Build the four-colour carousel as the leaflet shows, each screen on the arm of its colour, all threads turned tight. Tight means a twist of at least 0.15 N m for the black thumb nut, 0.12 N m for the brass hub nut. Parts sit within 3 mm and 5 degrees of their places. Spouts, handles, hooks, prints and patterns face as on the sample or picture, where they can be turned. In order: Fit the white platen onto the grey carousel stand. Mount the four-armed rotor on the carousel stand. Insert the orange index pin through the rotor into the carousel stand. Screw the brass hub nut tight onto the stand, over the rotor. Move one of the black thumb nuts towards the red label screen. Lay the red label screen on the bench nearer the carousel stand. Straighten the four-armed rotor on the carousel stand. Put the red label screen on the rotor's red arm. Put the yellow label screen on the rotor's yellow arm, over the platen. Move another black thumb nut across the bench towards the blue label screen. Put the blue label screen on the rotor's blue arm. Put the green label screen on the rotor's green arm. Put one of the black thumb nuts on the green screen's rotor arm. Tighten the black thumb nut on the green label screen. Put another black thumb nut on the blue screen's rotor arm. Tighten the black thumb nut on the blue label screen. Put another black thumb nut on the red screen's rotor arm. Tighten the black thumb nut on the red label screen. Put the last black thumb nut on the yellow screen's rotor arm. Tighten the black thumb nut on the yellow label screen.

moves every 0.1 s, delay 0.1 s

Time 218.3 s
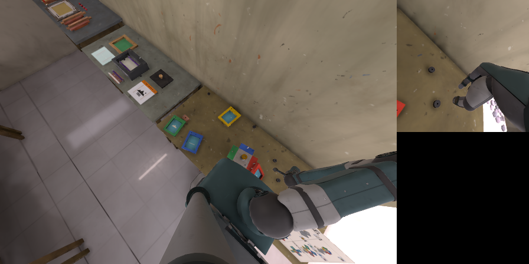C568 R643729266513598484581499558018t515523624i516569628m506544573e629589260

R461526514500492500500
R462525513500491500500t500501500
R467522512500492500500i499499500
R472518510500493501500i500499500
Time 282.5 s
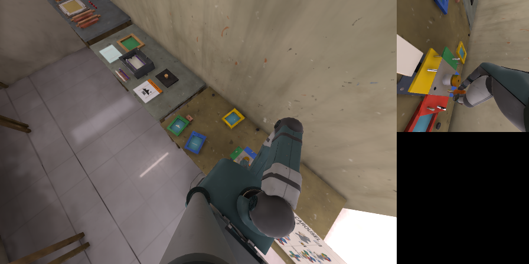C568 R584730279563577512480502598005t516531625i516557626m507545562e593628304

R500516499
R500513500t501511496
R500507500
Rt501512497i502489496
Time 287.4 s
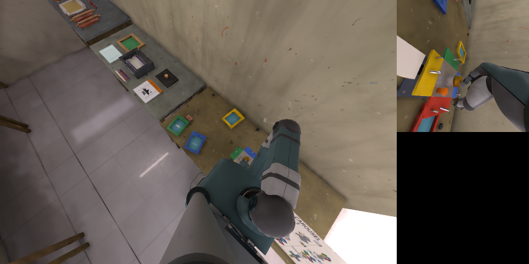C568 R585730280562577512483498599020t515522624i516571626m506544574e593629304

R535486521512514502500
R537491520512514502500
R537495517512514502500
R538497513512514503500
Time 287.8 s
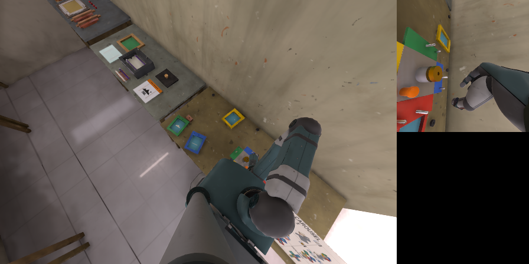C568 R599723289562577513504481598020t515522624i516571626m506544574e603618299

R538498509511514505500
R537499505509515507500
R537499502507515508500
R536499499505514510500
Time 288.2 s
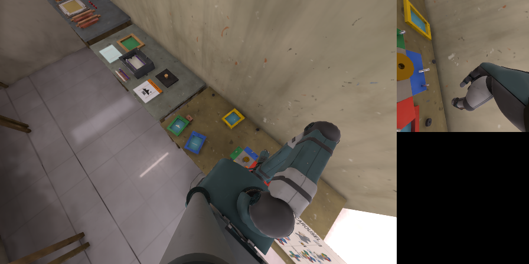C568 R615723293559580512526467591020t515522624i516571626m506544574e611612292

R535499497504514511500
R532499495503514512500
R529499493501513513500
R525500491500512514500
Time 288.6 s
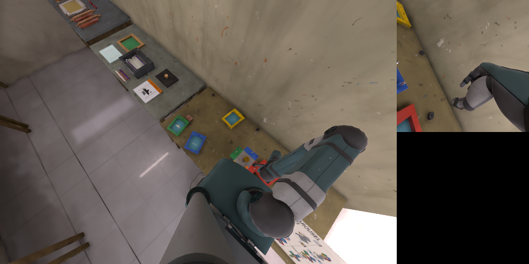C568 R629723292548588506550467580020t515522624i516571626m506544574e618602284

R522504488500512514500
R519512486499512514500
R516522486499512514500
R514532486499512514500
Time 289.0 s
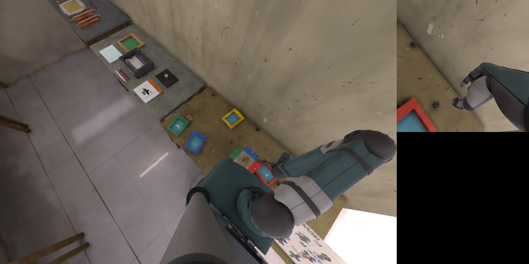C568 R638726288529596499569480569020t515522624i516571626m506544574e622594276

R512541485498511514500
R510547487498509511500
R507550491499507508500
R504546495
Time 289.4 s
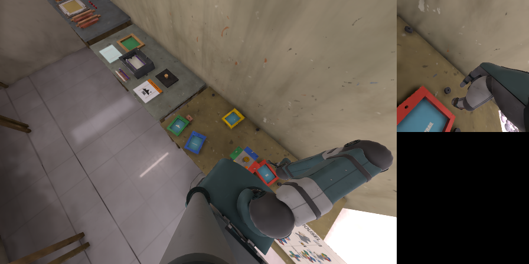C568 R642743282509599494582496557020t515522624i516571626m506544574e627603271

R501539497500501501500
R500529499
R500519500500500500500
R500509500
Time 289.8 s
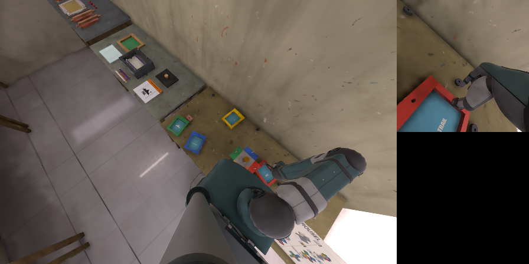C568 R643760280505600493584500554020t515522624i516571626m506544574e627619269

R500503500
hold
hold
R500506500t500501500i499499500
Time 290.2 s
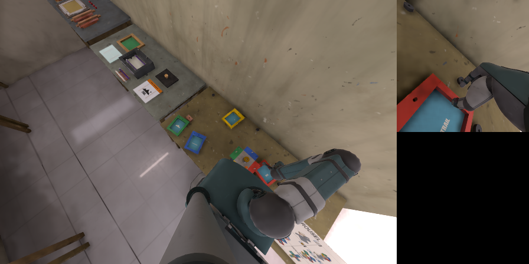C568 R643763280505600493584500554020t515522624i516571626m506544574e627622269

R500513500t501509498i501491498m500500499
R500515500t500503500i500497500m500499500
R500513500t501512497i501488497m500500499
R500512500t499498501i499502501m500500501
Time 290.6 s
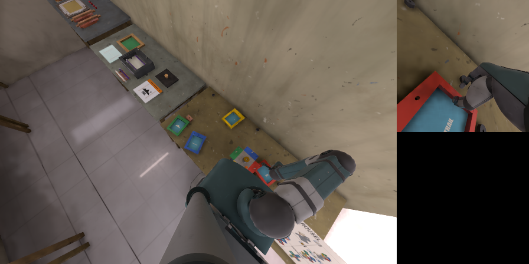C568 R643768280505600493584500554013t516527624i516566625m506543574e626627269

R500511500
R500506500
R500502500
hold
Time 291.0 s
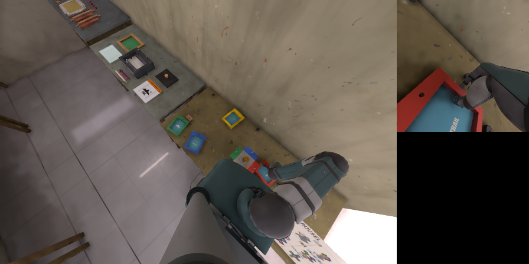C568 R643771280505600493584500554014t515526624i515567626m506544574e626630269

Rt500506500i500494500
hold
Rt500506500i500494500
Rt500505500i500493500
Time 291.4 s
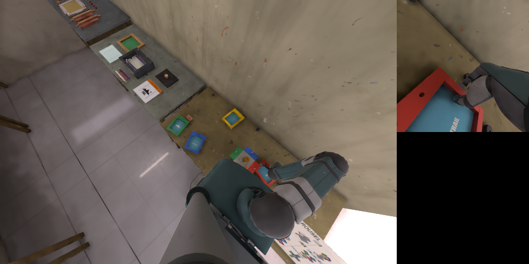C568 R643771280505600493584500554008t515530625i515563626m506544574e626631269

Rt500500499i501493500
Rt501508497i502491497m500500499
Rt503524490i505477489m500500497
Rt505539481i507466480
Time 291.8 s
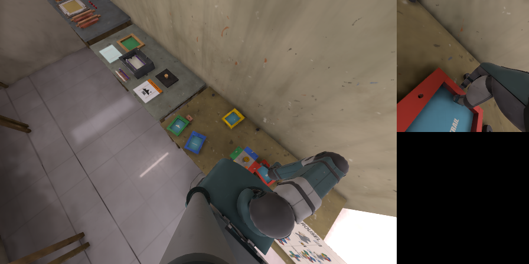C568 R643771280505600493584500554005t516531624i520559626m506544573e626631269

Rt505541479i504464477m500500497
Ri497467479m500500497
Rt517536481i503465478m500500497
Rt520538480i506466479m500500497
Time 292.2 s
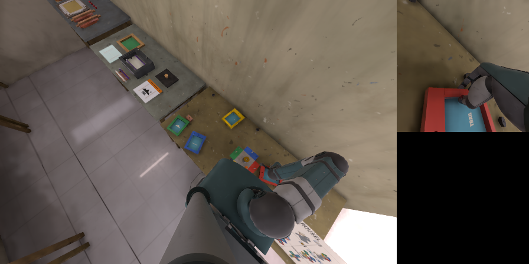C568 R643771280505600493584500554000t504535622i518557624m506544570e626631269

Rm500500497
hold
Rt521538480i507466480m500500497
R500495500
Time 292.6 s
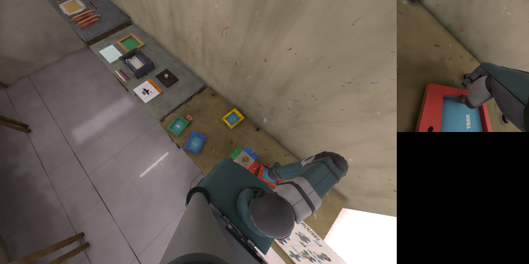C568 R643771281505600493584500554002t506534623i517557624m506544567e626631269

R500486502i507467480m500500497
R499478509500497500500
R498474521500494500500
R497475533500492500500t506541478i508466480m500501499
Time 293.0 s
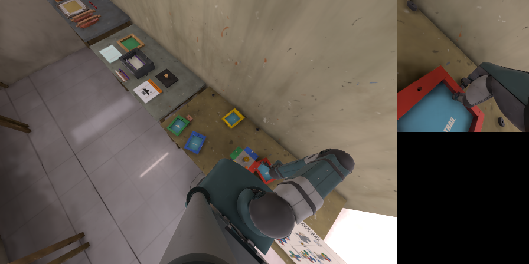C568 R643765284505600493582499557004t519532624i516558625m506544564e626625271

R497481543500490501500
R496488548500490501500t498538480
R496495551500490500500
R495503550500490500500t491535482i508465479
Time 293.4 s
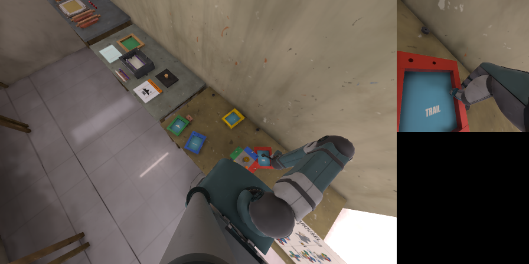C568 R642758301506600494573500568000t531536623i516558625m506545563e621617281

R495510547500491500500
R495514540500493500500t490535482
R496515530500495500500
R497516519500497500500t488535481i508464478
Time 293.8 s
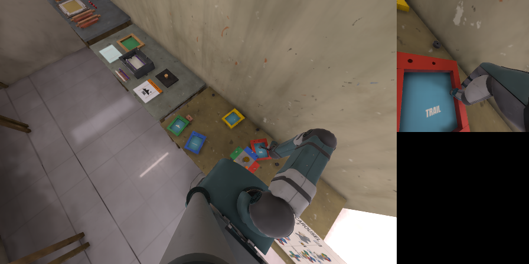C568 R640762319506600494564500577000t530536623i516558625m506545563e614621289

R498517509
R499516504
R499514502t488535481
R499510501
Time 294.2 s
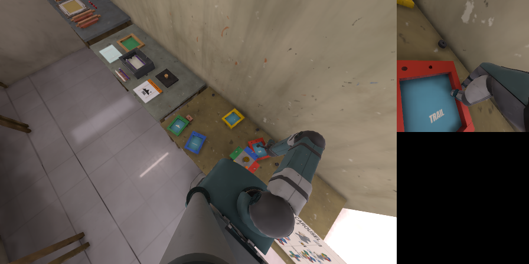C568 R640769323506600495563500578002t527535623i516559625m506545563e611629290

R499504500500500500500
R500500500t493536481i508461476
hold
hold
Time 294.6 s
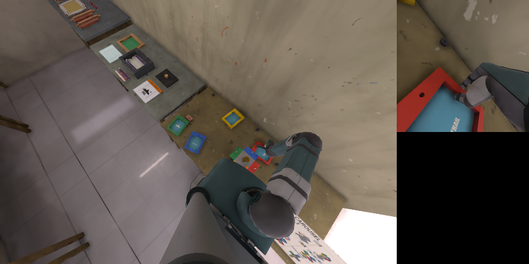C568 R640771323506600495563500578003t510534623i516559625m506545563e610632290

R498499501499497498500
R497499502498494497500t513536482i506463477
R496499502497491496500t521535483i506467479
R496499502496490495500t524534485i505472482
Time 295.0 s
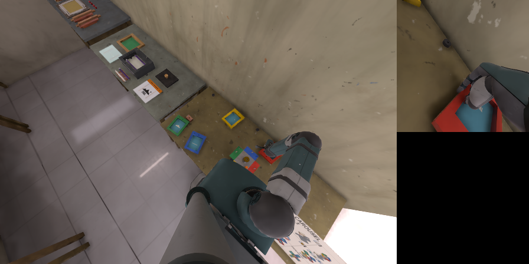C568 R639771324510599493558500581000t493543617i519543619m506545563e610631290

R497500502497492495500t525525490i503486491
R498500503498494497500t519517493i500500501
Rt508502500i497513510m500498503
Rt506481508i494530516m500497508
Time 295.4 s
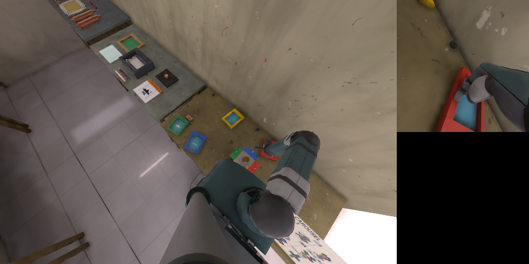C568 R638771324516598491549500587000t510560612i523524607m506547563e609631291

Rt503468511i493542517m500495508
Rt502468510i493542515m500498509
Rt504475507i494545513
Rt505484504i494545510m500500502
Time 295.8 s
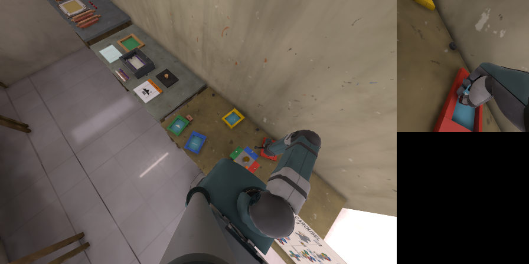C568 R639769325517598491549500587000t509533622i518549618m506543573e609630293

R499508499500500500500t505489502i495542506m500500501
Rt507493502i497523506
Rt507499500i499506503
Rt508510498i501491500m500500497
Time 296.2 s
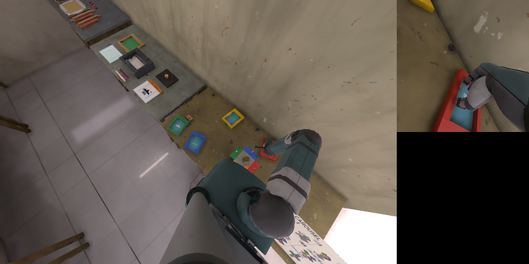C568 R638768326517598492549498587011t508527623i516562622m506543574e609629293

Rt508520494i502485497
R499511496t507514497i501492499m500500497
Rt505504500i500500501m500500497
Rt503495503i499508504m500500497
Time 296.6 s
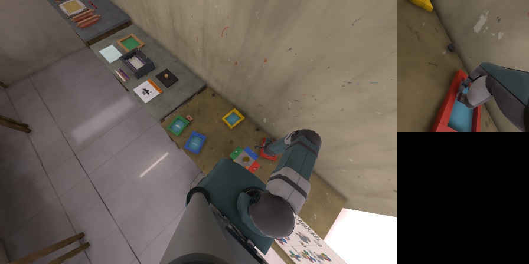C568 R639769326518598492549498587000t513540620i518551619m506543571e609630292

Rt502493503i498511505m500500497
Rt502492502i498512505m500500497
R498508495t503491502i498514505
R499499495t503492502i498514505m500501499
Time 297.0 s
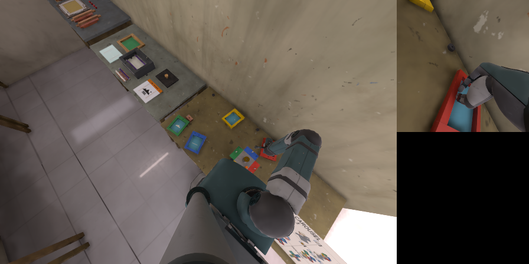C568 R639768326517598492549498587000t512535622i517552620m507544567e609630292

R500489496500502501500m500500501
R505482497504507502500t503494501i499510502m500500502
R509479495507512504500t501495501i500506501m500500505
R511483494509515505500t500494500i499506500m500500505
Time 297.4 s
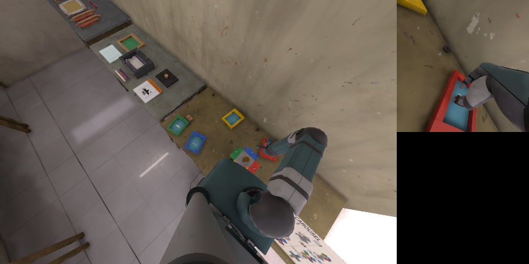C568 R639763324514599494555497584013t515527624i516566625m507544568e610625292

R511487494510515505500m500500505
R511491493510515505500
R511492493510515505500t500499500
R511494493510515505500m500500501
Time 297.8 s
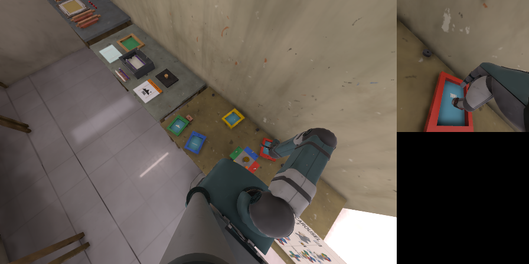C568 R643758322507600506573491568020t515523624i515571625m507544573e613620289

R511496493511515504500
R511498493511515504500
R510499493511514505500
R510500492511514504500
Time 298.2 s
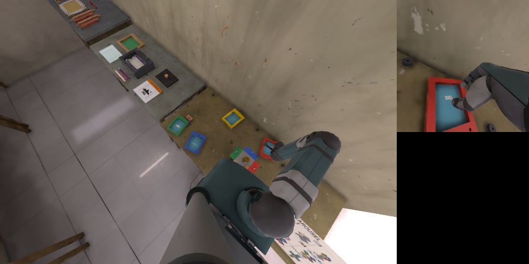C568 R647756320503598521587487548020t515522624i515572625m507543574e616621286

R510501492511514504500
R510501492512514505500
R510501492512514504500
R510503492512514504500
